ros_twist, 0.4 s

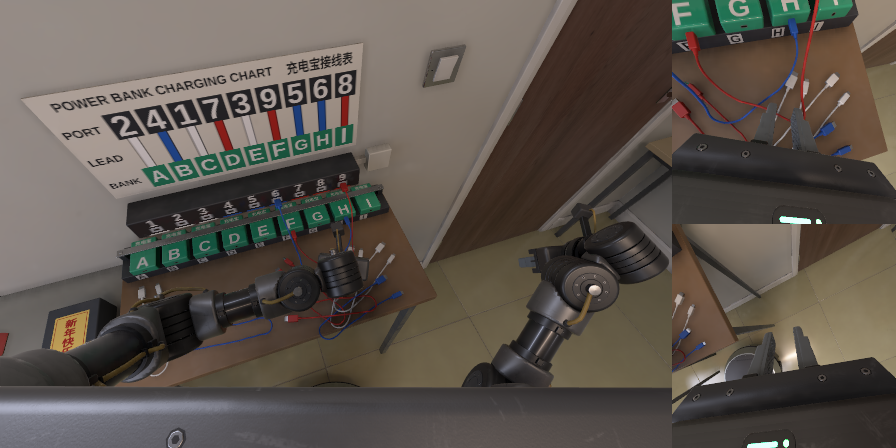R 425 -433 172, 39 3 -92, 8 -100 0, 27. L 471 -22 80, 54 -7 -84, -12 -99 0, 22. Base. Head 0 56. Camera 122 0 771, 56 0 -83, 0 -100 0

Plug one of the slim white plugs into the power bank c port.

right_twist: {linear: {x: 0.000, y: 0.000, z: 0.000}, angular: {x: 0.00, y: 0.00, z: 0.00}}
right_gripper: {position: 0.027}
left_twist: {linear: {x: 0.056, y: -0.146, z: -0.032}, angular: {x: -0.01, y: -0.06, z: -0.02}}
left_gripper: {position: 0.022}
cmd_vel: {linear: {x: 0.000, y: 0.000}, angular: {z: 0.000}}
head: {pan: 0.00, tilt: 0.00}
